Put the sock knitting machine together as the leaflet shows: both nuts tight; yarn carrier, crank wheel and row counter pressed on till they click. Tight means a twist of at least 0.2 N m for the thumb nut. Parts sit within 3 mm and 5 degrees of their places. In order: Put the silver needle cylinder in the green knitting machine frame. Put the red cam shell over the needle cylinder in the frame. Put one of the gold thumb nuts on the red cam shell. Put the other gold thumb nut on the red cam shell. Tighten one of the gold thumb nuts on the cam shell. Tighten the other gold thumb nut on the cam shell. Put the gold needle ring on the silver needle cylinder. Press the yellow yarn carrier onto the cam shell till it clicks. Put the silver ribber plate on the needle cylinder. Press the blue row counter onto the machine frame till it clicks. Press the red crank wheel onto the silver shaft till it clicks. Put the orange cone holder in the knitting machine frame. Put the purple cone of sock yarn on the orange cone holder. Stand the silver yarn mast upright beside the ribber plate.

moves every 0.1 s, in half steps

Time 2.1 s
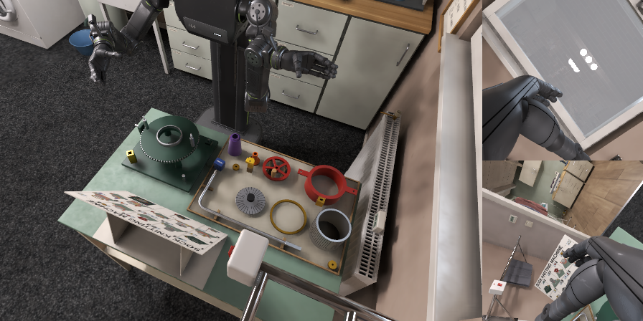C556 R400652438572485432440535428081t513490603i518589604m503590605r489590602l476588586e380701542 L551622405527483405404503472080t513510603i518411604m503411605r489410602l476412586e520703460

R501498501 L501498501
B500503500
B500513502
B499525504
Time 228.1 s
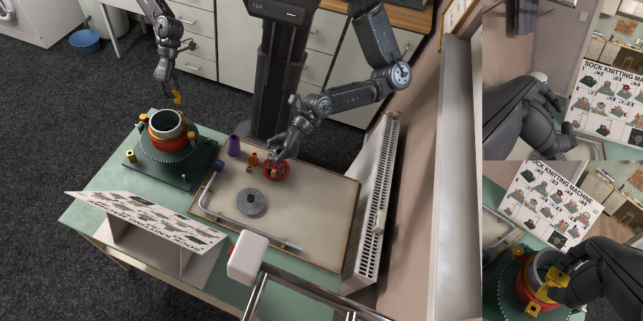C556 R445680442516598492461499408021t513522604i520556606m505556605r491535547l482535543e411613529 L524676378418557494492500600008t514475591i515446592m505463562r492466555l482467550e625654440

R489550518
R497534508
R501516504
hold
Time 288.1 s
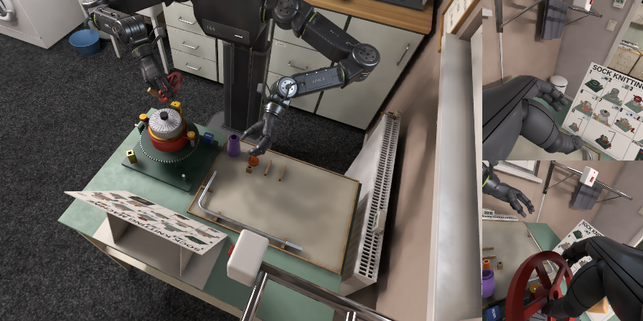C556 R444665431541591494525483405059t511504604i520575605m506576605r492536547l482535543e376648511 L509676385423557470464500593046t513490605i520431605m505432606r492466555l482467550e602651454

R409494519516528464500
R410498520516526464500
R410504520516526464500
R410506520517526465500 L500498503
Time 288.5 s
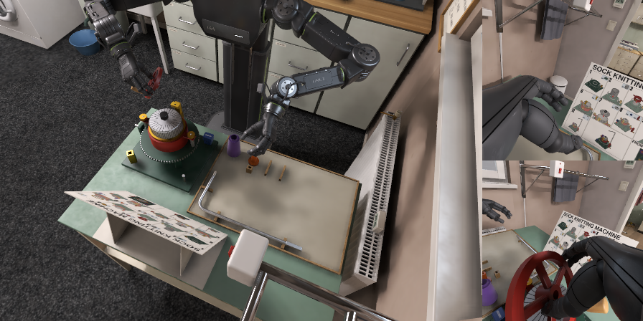C556 R429665434559580495506489401059t511504604i520575605m505576605r492536547l482535543e371650525 L509676385424557470464500593046t513490605i520431605m505432606r492466555l482467550e602651454

R413512521517528465500t504534494m499481497
R413514521517528465500
R414520519516528464500
R416524521516526464500
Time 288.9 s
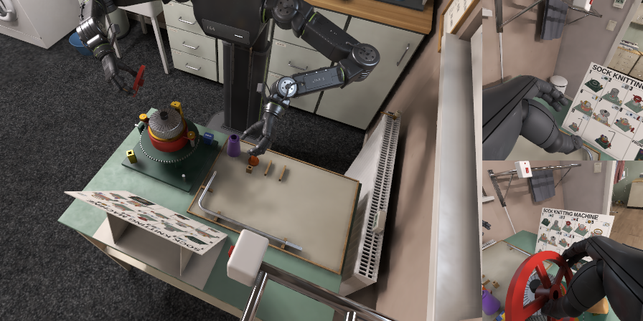C556 R417667437573568491490498400059t512504604i520575605m505576605r492536547l482535543e370650536 L509676385424557470464500593046t513490605i520431605m505432606r492466555l482467550e602651454

R417532519517526465500
R419540518517526465500
R420550517517528465500
R423562517517528465500
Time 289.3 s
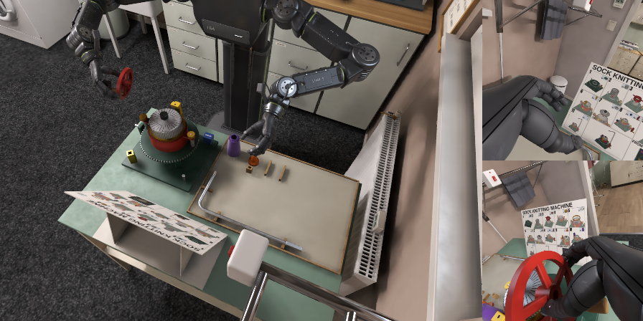C556 R401675440585550484474513404059t512504604i520575605m505576605r492536547l482535543e370652544 L509676385424557470464500593046t513490605i520431605m505432606r492466555l482467550e602651454

R426580517518526467500e505518520
R431598514517524468500e507526507
R444616510514520474500e510538496
R460628507511516479500t505534494e513552485
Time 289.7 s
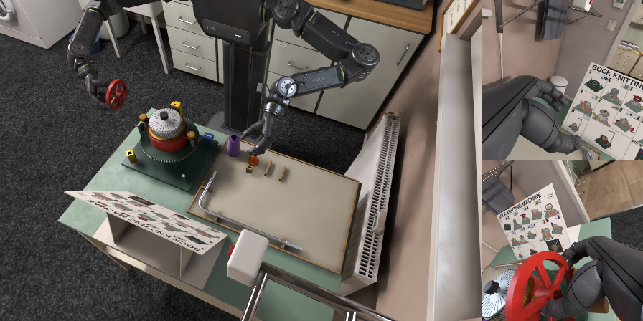C556 R390692441590536476465527410059t512504604i520575605m505576605r492536547l482535543e371656546 L509676385424557470463500593046t513490605i520431605m505432606r492466555l482467550e602651454

R479632503506512489500e516558479
R493630501503506494500
R504618499
R510604496
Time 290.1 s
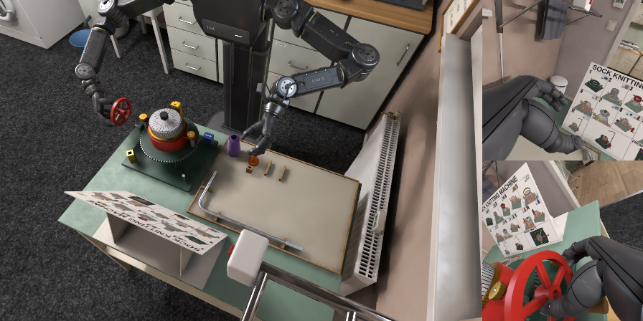C556 R388714441591532473463530412059t512504604i520576605m505576605r492536547l482535543e375667542 L509676385424557470463500593046t513490605i520431605m505432606r492466555l482467550e602651454

R513584496
R513566496
R510540499
R506518500
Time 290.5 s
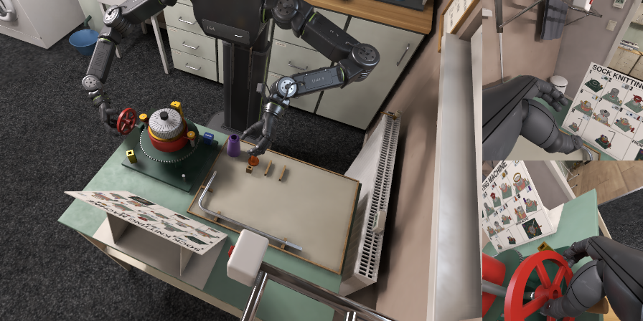C556 R390725440591532473463530412059t512504604i520575605m505576605r492536547l482535543e378674539 L509676385424557470463500593046t513490605i520431605m505432606r492466555l482467550e602651454

R501504501
hold
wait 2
R506496500
R510498499
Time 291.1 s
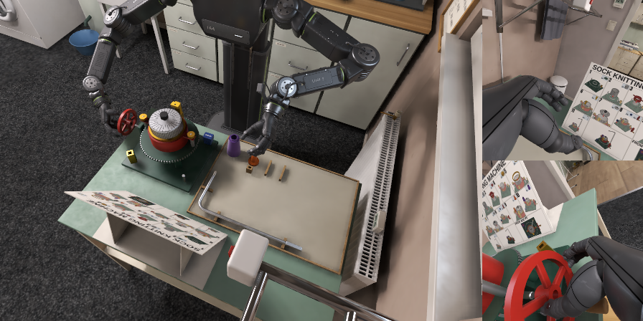C556 R390725440591533473463530412059t512504604i520575605m505576605r492536547l482535543e379675538 L509676385424557470463500593046t513490605i520431605m505432606r492466555l482467550e602651454

R513498499500502497500
R514500498
R514498498499500496500
R514498498497500497500
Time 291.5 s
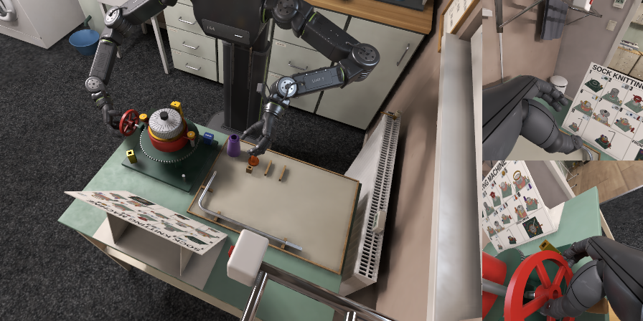C556 R392725439591531473463531412059t513504604i520575605m505576605r492536547l482535543e379675538 L509676385424557470463500593046t513490605i520431605m505432606r492466555l482467550e602651454

R511498498
R510498499e506510500
R509498498
R510498499
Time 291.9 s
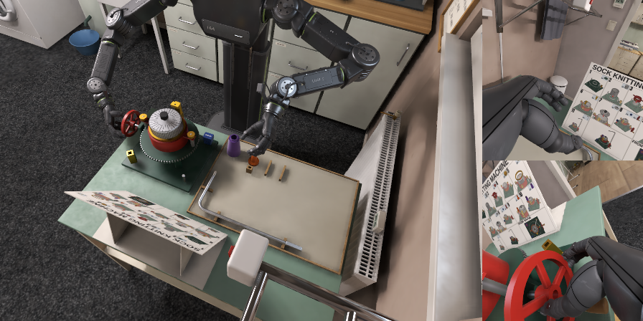C556 R394725439591530472463530412059t513504604i520575605m505576605r492536547l482535543e380677539 L509676385424557470463500593046t513490605i520431605m505432606r492466555l482467550e602651454

R511498498
R511496498
R513496496
R513496496
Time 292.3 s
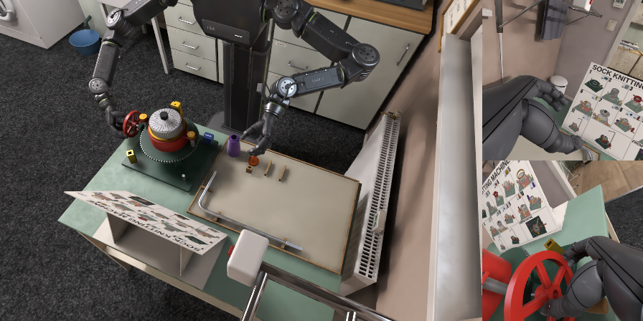C556 R396725438591530472463530412059t513504604i520575605m505576605r492536547l482535543e380677538 L509676385424557470463500593046t513490605i520431605m505432606r492466555l482467550e602651454

R513498496
R513498496
R513498496
R511498498
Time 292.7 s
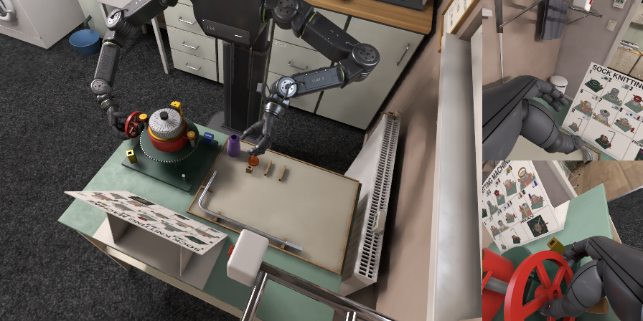C556 R398725437591530472463530412059t513504604i520575605m505576605r492536547l482535543e380678538 L509676385424557470463500593046t513490605i520431605m505432606r492466555l482467550e602651454

R510498499
R509498498
hold
hold
